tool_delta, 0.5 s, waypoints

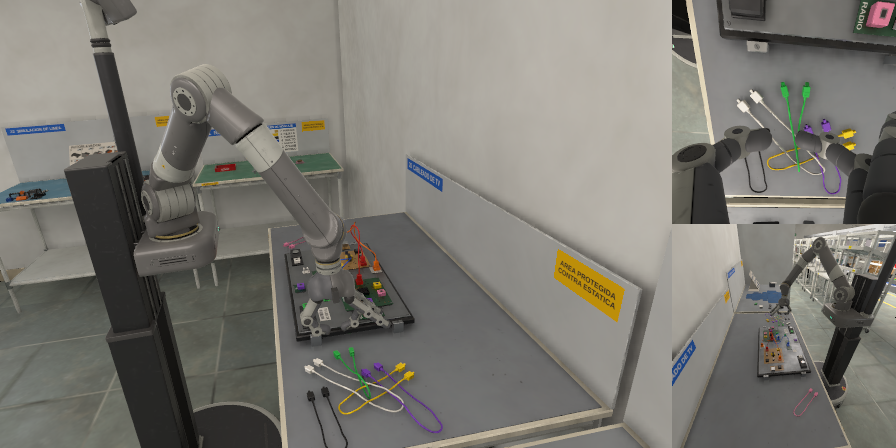R -39 628 878, 3 100 1, 98 -3 20, 26, tips 0 -26 158, 30 122 159, 0 23 160, -30 124 158. Base. Camera 739, -2 36 93, 100 6 0

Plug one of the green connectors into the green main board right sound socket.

R502542578497499503501t500500500i500503497m500501500r500501499
